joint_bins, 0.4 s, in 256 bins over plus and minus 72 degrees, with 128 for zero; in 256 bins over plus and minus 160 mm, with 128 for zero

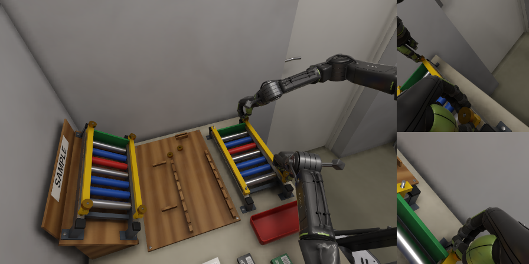R joints 69 51 -79 92 39 -78 83, 581 -336 94, 2 0 -100, 79 -61 1, 0, tips 29 53 117, 23 60 125, 6 61 126, -10 43 56, -22 42 51. L joints 66 25 -83 110 63 -57 10, 384 -60 92, 0 0 -100, -26 97 0, 20, tips 15 -29 125, 24 -65 126, 6 -64 125, -10 -40 66, -21 -39 59. Torso joints 464. Base. Camera 504 471 782, 26 -67 -70, -95 -31 -6

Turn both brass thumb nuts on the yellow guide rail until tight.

128 128 128 128 128 128 128 0 128 128 128 128 128 128 128 128 128 128 128 128 128 128 128 130 128 127 122 146 131 100 9 129 123 125 128 131 127 128 131 127 128 129 125 129 128 125 128 128 128 128
